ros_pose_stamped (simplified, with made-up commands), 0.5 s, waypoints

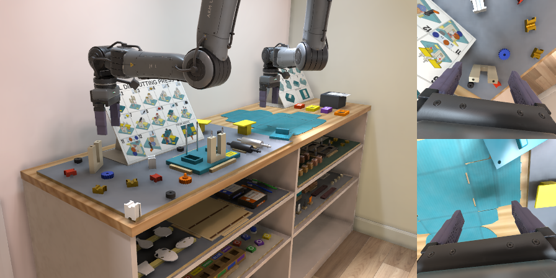R 349 -489 962, 0 0 -100, 0 100 0, 94. L 458 294 996, -1 0 -100, -50 86 0, 92. Base. Camera -498 977 1307, 60 -74 -30, -77 -63 0
right_pose: {position: {x: 0.3494, y: -0.4889, z: 0.9625}, orientation: {x: 0.001, y: -1.000, z: -0.001, w: 0.000}}
right_gripper: {position: 0.0940}
left_pose: {position: {x: 0.4577, y: 0.2937, z: 0.9964}, orientation: {x: 0.260, y: -0.966, z: 0.001, w: 0.003}}
left_gripper: {position: 0.0917}
base: {forward: 0.0000, left: 0.0000, turn_left: 0.000}

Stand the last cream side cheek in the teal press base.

right_pose: {position: {x: 0.3493, y: -0.4888, z: 0.9624}, orientation: {x: 0.001, y: -1.000, z: -0.001, w: 0.001}}
left_pose: {position: {x: 0.5021, y: 0.3234, z: 0.9650}, orientation: {x: 0.298, y: -0.955, z: 0.000, w: 0.002}}
base: {forward: -0.0002, left: 0.0008, turn_left: 0.000}
